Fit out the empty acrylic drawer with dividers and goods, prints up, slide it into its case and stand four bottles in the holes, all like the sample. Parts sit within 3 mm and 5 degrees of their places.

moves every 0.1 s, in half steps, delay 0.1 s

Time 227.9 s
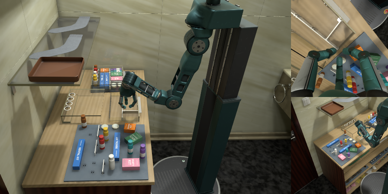C535 R480724545500600507531506405021t500481652i516509652m483510653e544698529

R465502366496446497500
R466502368496444497500
R466500368496444497500
R466500365496444497500
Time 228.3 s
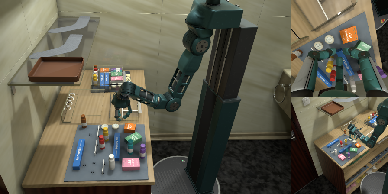C535 R473724518500600505564504423022t500481652i516509652m483510653e540696521

R465502366495442498500
R465502366495444498500
R466502368495446498500
R465500366495448498500
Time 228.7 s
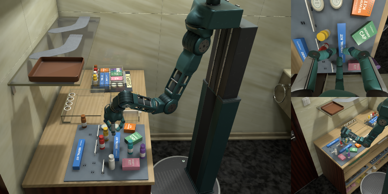C535 R466724490500600503589501455022t500481652i516509652m483510653e533693512

R466510368496450500500
R467522374496454500500
R475544406496462500500
R484564447496472500500
